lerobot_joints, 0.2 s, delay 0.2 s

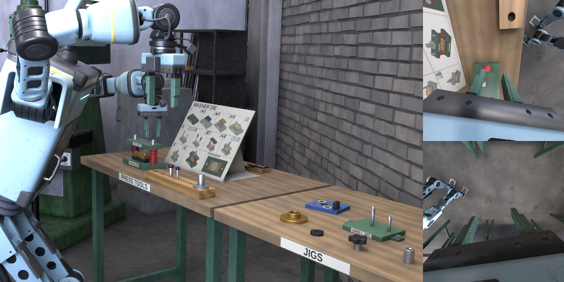R joints 12 125 26 93 124 -96 -30, 430 -454 368, 0 -1 -100, 73 -68 1, 74. L joints 99 80 -68 129 -88 97 156, 367 368 155, 0 0 -100, -95 -31 0, 37. Torso joints 423. Base. Camera 470 -1898 514, 6 98 -17, 100 -6 2
{"right_j1.pos": 11.6, "right_j2.pos": 125.0, "right_j3.pos": 25.7, "right_j4.pos": 92.8, "right_j5.pos": 124.1, "right_j6.pos": -96.5, "right_j7.pos": -30.1, "right_grip.pos": 67, "left_j1.pos": 99.2, "left_j2.pos": 80.4, "left_j3.pos": -67.6, "left_j4.pos": 129.2, "left_j5.pos": -87.8, "left_j6.pos": 97.2, "left_j7.pos": 156.3, "left_grip.pos": 33, "t1.pos": 423.0, "forward.pos": 0.0, "left.pos": 0.0, "turn_left.pos": 0.0}

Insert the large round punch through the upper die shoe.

{"right_j1.pos": 11.7, "right_j2.pos": 124.9, "right_j3.pos": 25.7, "right_j4.pos": 92.8, "right_j5.pos": 124.1, "right_j6.pos": -96.6, "right_j7.pos": -30.1, "right_grip.pos": 67, "left_j1.pos": 102.1, "left_j2.pos": 59.0, "left_j3.pos": -72.8, "left_j4.pos": 125.7, "left_j5.pos": -91.9, "left_j6.pos": 99.2, "left_j7.pos": 157.5, "left_grip.pos": 33, "t1.pos": 422.8, "forward.pos": -0.1, "left.pos": 0.0, "turn_left.pos": 0.0}
